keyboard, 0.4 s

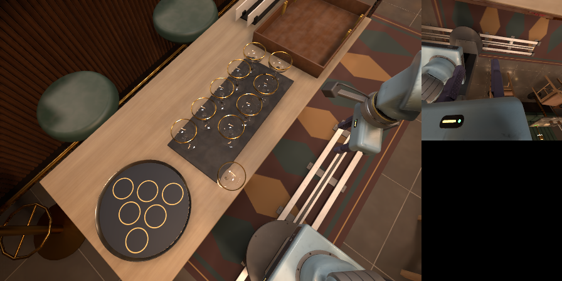R 286 443 206, -11 99 11, 33 -7 94, 51. Base. Camera 731, -5 93 38, 100 5 0

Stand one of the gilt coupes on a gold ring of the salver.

> a35 f36 s11 i2 q7 j14 x25
